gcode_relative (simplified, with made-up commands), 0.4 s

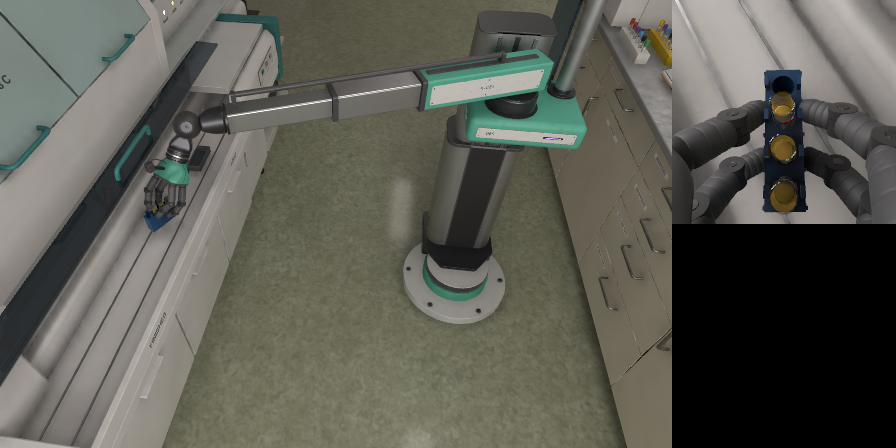R 575 -970 73, 56 -30 -77, -46 -89 0, 17, tips 18 -16 146, 18 17 146, -18 17 146, -18 -16 146. Camera 1388 -372 990, -67 -9 -74, -14 99 0

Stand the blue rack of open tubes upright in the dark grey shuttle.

G91 G1 X-91.5 Y-2.2 Z0.4 A0.2 B0.1 C9.2 S2.1
